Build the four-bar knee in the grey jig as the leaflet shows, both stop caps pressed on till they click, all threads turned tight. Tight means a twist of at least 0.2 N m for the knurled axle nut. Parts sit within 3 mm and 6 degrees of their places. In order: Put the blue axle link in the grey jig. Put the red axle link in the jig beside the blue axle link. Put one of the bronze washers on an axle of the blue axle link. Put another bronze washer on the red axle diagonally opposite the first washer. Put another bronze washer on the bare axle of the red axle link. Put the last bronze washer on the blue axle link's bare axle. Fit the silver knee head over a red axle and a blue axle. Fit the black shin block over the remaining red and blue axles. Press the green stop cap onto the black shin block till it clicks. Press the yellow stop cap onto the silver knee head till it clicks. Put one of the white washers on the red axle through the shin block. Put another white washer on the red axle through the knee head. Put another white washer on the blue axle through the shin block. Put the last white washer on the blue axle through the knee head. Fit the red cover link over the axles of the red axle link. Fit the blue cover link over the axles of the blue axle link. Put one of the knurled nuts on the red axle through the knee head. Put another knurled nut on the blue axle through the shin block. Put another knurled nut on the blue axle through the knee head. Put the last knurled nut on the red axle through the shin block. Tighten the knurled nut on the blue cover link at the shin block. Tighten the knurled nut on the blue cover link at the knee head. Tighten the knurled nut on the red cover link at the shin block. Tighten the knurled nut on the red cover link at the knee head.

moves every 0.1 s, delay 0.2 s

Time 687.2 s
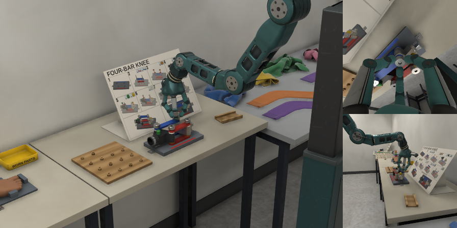C525 R506737756510599494585488448024t500480653i518510653m482510652e561679703

R500499499500477500500t500496500i503502500
R500500499500467500500m498501500
R500500500500459500500i502501500
R500500499500453500500t500499500m499501500
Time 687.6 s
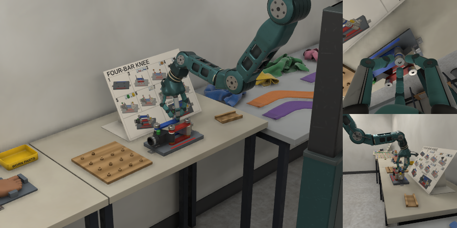C525 R506736755511599497595488471030t500476653i520512653m480512652e561679704

R500500499500450500500
R500500500500449500500
R500500500500449500500
R500500500500449500500
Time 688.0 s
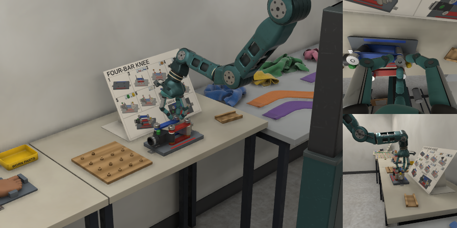C525 R506737755511599505592488538033t500475653i521512653m479512652e560676708

R500500500499449500500
R500499500500449500500
R501499500500449500500
R501500500500449499500
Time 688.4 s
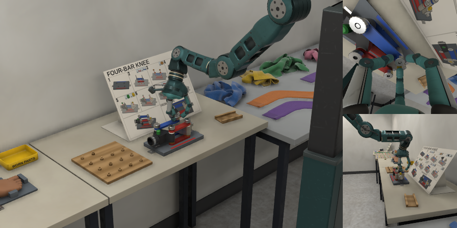C525 R506737755504599511541488590033t500475653i521512653m479512652e555670715

R500500500500449499500
R500499500500449500500
R500499500500449500500
R500500500500449500500
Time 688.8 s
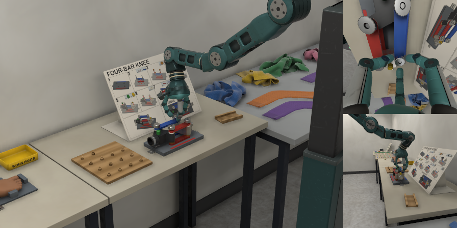C525 R506737755496599512468487594033t500475653i521512653m479512652e548662719

R500500500500449500500
R500500500500449500500
R500500500500449500500
R500500501500449500500
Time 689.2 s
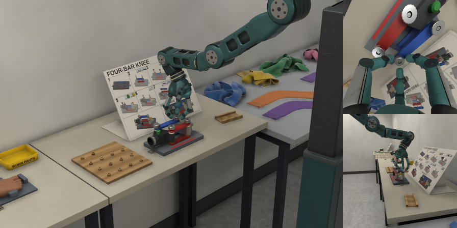C525 R506737756489599507417487555033t500475653i521512653m479512652e544660717

R500500500501449499500
R500500500501449500500
R500500500500449500500
R500500500500449500500
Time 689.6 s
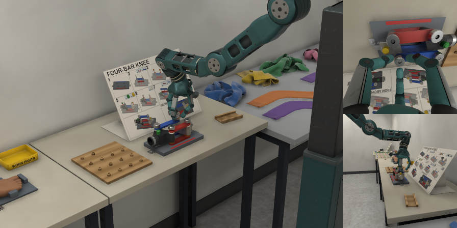C525 R506737756488599497404488475033t500475653i521512653m479512652e545665712

R500500500500449500500
R500500500500449500500
R499500500501449500500
R500500500501449500500
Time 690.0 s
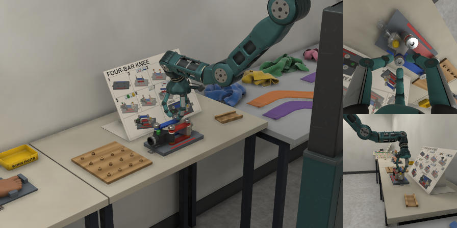C525 R506737756493599489447487416033t500475653i521512653m479512652e551673706

R500500500500452500500
R500500500500455500500
R500501500500461500500
R500502500500470500500
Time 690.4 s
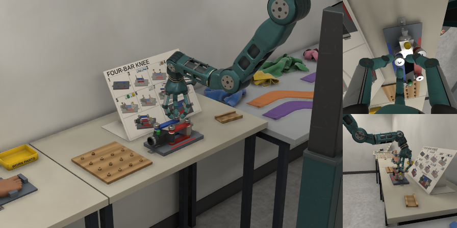C525 R506736756502599488516488402033t500475653i521512653m479512652e557678702

R500501500500481501500
R500501500500491501500
hold
hold
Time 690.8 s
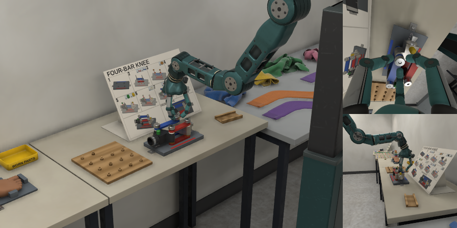C525 R506737756506599490552488415033t500475653i521512653m479512652e560679702

hold
hold
hold
R501501500
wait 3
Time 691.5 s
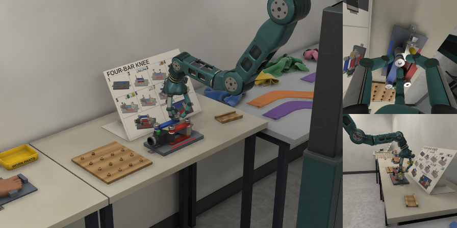C525 R506737756506599490552488416033t500475653i521512653m479512652e560679702

Rt500505500i496497500m504498500
R500500500500501500500
Rt500505500i496497500m504498500
R500500499500501500500t500502499i497499499
R500500500500501500500t500506497i492496496m507496496
R500500500500503500500t500509496i489494494m511494495
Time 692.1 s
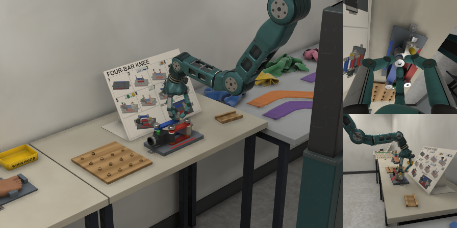C525 R506737756506599490552488415025t500479653i518510653m482511652e560679702

R500499500500509500500m510494495
R500499500500516500500
R500499500500525499500m510494495
R501499500500532499500i490494495
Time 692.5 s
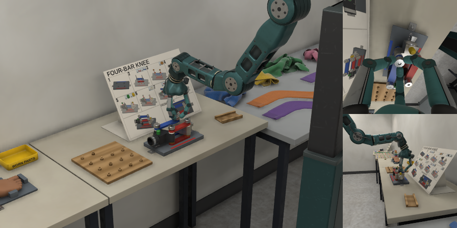C525 R506738756505599489548488413021t500481652i516509651m483510652e560679702

R501499500500537500500
R501499500500541500500i491494496
R501499500500543500500
R500499500500543500500
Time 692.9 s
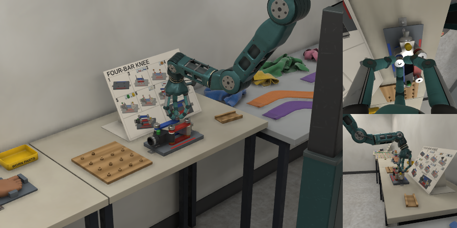C525 R506738756500599488505488401021t500481652i516509651m483510651e557678702

R500499500500543500500
R500499500500542500500
R500499500500542500500
R500499500500543500500
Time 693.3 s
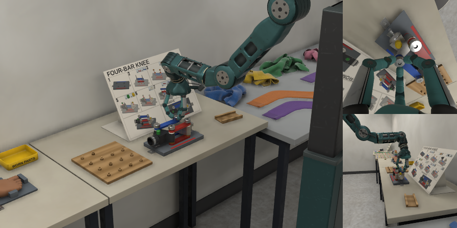C525 R506738755493599490445488417021t500481652i516509652m483510651e552674705

R500499500500543500500
R500499500500542500500t500509496i490494494m510494495
R500499499499542500500
R500499500499542500500t500510496i488492494m512493494
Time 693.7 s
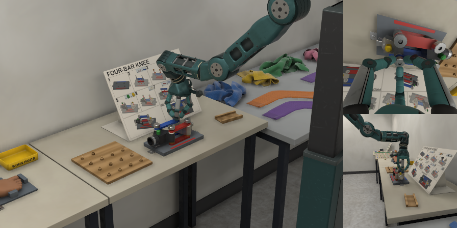C525 R506738755488599496407487465021t500481652i516509652m483510651e547668710

R500499500500543500500t500511495i487492493m513492493
R500499500500543500500i487492493m513492493
R500499499500543500500i487492493m513492493
R500499500500542500500m513492493
